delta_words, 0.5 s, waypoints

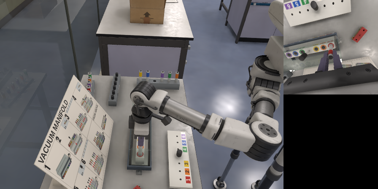R 20 691 567, 0 100 1, -3 1 -100, 15. Base. Camera 827, 2 64 77, 100 -3 0

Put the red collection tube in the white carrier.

R right 1 down 32 open 15 B500500500
